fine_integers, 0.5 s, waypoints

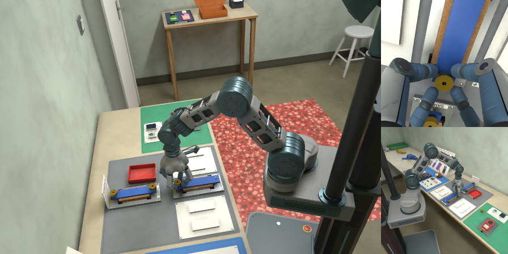R 510 157 54, 0 0 -100, 9 100 0, 35, tips 0 -27 157, 27 0 157, 0 27 157, -28 0 157. Base. Camera 147 935 1004, 27 -74 -62, -96 -28 -8
50972,15663,5388,-1367,-31372,-25,3503,0,-2692,15712,2701,0,15748,0,2711,15703,-2757,0,15703,0,0,0

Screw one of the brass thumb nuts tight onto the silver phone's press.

50972,15610,5443,14725,-27789,-35,3454,0,-2698,15709,2685,0,15744,0,2672,15696,-2768,0,15698,-1,0,1
